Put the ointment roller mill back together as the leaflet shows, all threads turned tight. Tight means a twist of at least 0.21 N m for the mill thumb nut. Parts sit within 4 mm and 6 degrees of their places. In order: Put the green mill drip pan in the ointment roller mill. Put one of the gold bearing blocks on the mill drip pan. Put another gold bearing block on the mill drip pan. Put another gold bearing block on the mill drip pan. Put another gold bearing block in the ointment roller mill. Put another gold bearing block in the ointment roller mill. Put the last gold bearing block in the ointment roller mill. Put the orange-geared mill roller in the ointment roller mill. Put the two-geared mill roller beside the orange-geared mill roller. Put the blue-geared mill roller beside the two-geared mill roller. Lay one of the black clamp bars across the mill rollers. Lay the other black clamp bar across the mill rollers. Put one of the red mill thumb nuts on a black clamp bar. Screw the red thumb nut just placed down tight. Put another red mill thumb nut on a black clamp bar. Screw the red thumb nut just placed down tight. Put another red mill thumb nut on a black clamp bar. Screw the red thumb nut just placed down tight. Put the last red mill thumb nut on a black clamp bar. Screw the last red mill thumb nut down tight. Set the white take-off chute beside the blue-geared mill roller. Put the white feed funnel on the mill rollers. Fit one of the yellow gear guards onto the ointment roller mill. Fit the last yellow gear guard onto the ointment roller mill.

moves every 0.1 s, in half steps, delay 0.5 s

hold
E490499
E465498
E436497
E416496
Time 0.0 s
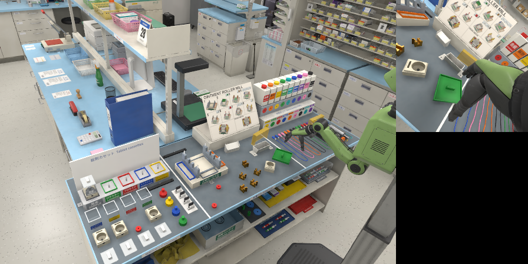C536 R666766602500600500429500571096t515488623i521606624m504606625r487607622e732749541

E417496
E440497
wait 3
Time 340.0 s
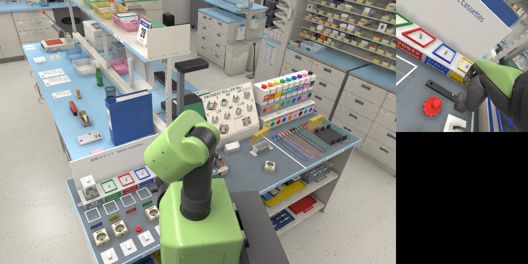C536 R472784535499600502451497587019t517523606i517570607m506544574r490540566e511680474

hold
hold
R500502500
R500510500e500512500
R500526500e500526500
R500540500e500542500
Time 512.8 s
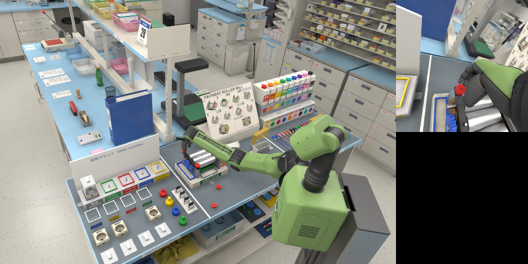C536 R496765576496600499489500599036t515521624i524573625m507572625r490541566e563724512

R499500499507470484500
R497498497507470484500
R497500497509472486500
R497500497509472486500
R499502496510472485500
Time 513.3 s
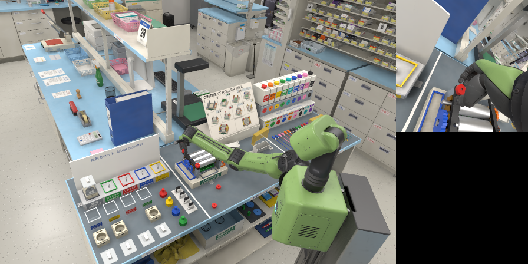C536 R495765576512599505462500593036t515521624i524573625m507572625r490541566e562723511

R499500496510474487500
R499500499507484493500
hold
hold
Rt500503500i500496500m500496500
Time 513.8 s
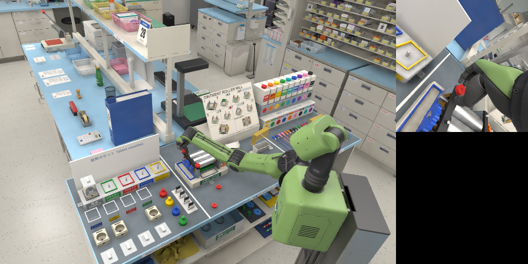C536 R495765576522596516441500581036t515521624i524573625m507572625r490541566e562724511

Rt500511500i500488500m500488500
Rm500488500
Rt500510500i500490500m500493500
Rt500500499i499499500m499498499
Rt501512497i499494498m499493497r500500498
Rt502522492i498489496m499488494r500500497
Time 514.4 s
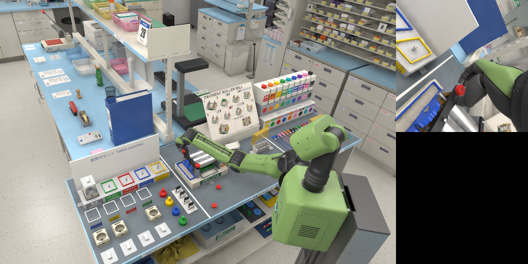C536 R495765576524594522434500575033t515523624i524571625m507570625r490541566e564725510

hold
Rt502522492i498489496m500488495r500500497
Rt501521493r500500497
hold
R501500499497506503500m499488495r500500497
R501500499494512506500t501525492i498487496m499486495
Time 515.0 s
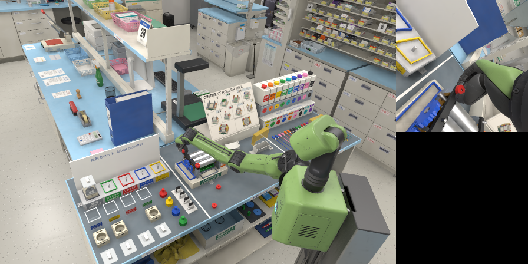C536 R495765576524595522434500575019t515529624i524563626m506563625r490541564e564725510

R501498501493520510500t502527490i498486495m499485494r500501497
R501498501490526513500t503530488i497485494m499483492r500501497
R504500501490528513500t503523492i498489496m499486494
R504500501491528514500r500501498
R504498501493528516500t506526491i498489497m498485494
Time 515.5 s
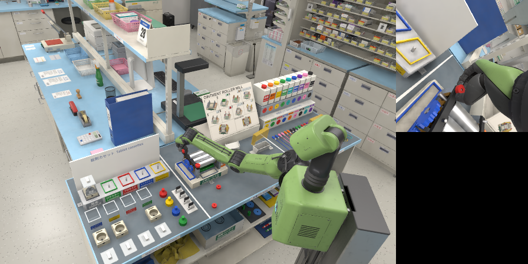C536 R495765576524595520436500577019t515529624i524562625m507563625r490541560e563725511

R506498500493530515500t507529489i497488496m498483493r500501499
R506500500493530515500t509530488i497487495m498482492
R507500501493530515500
R508500500496530516500t511530488m498481492
R508500500496530516500
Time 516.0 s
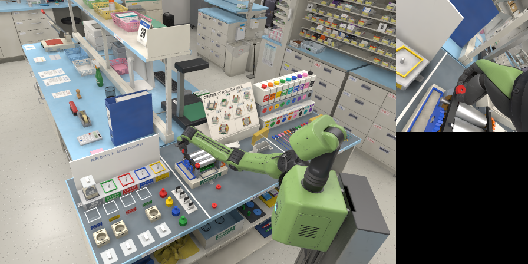C536 R495765576514599507458500591018t511529624i525560625m507564625r490542556e562723511

R508500500497530517500t513530488i497489496
R508498500497530517500
R508498500498530518500
R508500500498528518500t516528489i496487495
R508500500500524517500
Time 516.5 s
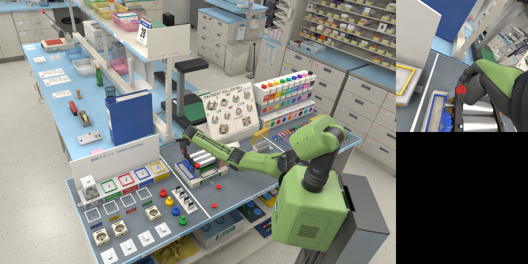C536 R495765576501600501479500598017t509530623i525559625m507565626r490543556e562723511

R508500500500520514500t518529488m499480491
hold
R507500499500506503500
Rt519529488i496486494
hold
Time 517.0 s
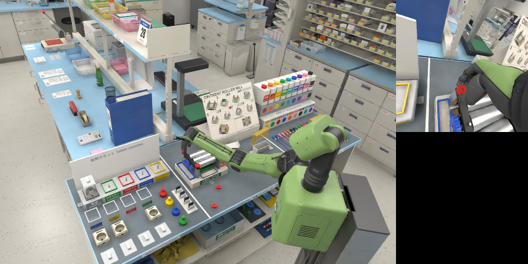C536 R495765576485599500504500600016t508531623i525560625m506565626r490543556e565725512

R501498499500500500500 B500500500
Rt519529487
hold
hold
Rt514526490i497487495m501483493
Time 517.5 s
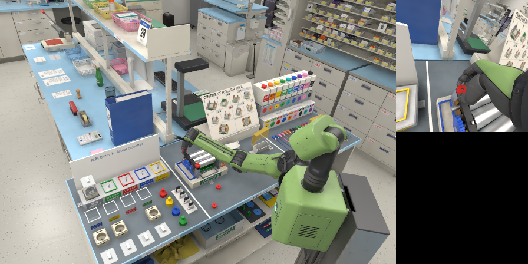C536 R495765576480598502509500600016t510531623i525560625m505565626r490543556e566726512

Rt507511497i498495498m501493497
Rt500499500i500501500m499500500
Rt500498500i500502500m499501500
Rt501497500i500503500m499502500
Rt501496500i500504500m500503500
Rt503492500i500510499m501508499r500499504
Rt503494501i499511500m502506500r500497506
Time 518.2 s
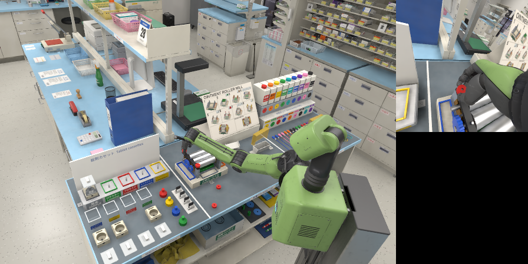C536 R495765576481598502508500600018t510530623i525561625m505566626r490543556e566726512

R500500500t503496501i499507500m502502500r500498508
Rt502499501i499502500m501499500
Ri499499500r500500504
Rt501500500
Ri500499500r500500502
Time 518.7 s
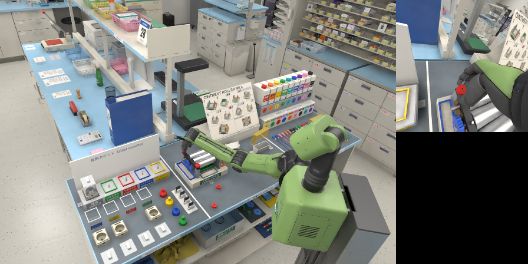C536 R495765576480598502509500600032t512524623i525569625m504572625r490542557e566726512

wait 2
R500484500500502500500
R500468500
R500448500501500499500
R504440496503500497500
R530456473504504493500
